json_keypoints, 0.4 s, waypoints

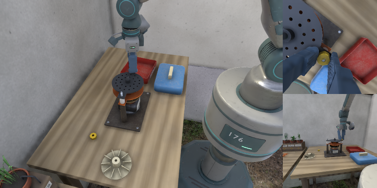R 184 -491 168, -4 -2 -100, -80 -60 4, 24. Base. Camera 711 -124 620, -61 -38 -69, -52 85 0
{"arm": {"points": [188.1, -488.4, 288.1, 201.2, -477.8, 167.3, 166.2, -504.2, 169.1]}, "base": [0.0, 0.0, 0.000]}

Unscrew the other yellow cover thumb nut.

{"arm": {"points": [190.1, -489.9, 287.8, 192.4, -485.6, 167.5, 180.2, -501.4, 168.3]}, "base": [-0.1, -0.1, 0.000]}
